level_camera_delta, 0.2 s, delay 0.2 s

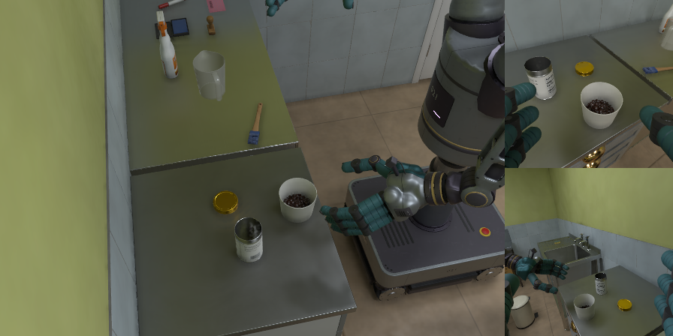R 143 840 1316, -24 7 -97, -96 10 25, 202, tips 0 -119 232, 37 116 235, 0 116 235, -37 116 235. L 218 1117 811, -82 47 32, 34 -4 94, 150, tips 0 91 232, 37 -88 235, 0 -88 235, -37 -88 235. Camera 1321, -2 78 63, 100 3 0

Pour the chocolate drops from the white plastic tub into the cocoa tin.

R500500500500500500500 L466562536488517482501t500499500i500500500m500500500r500500500
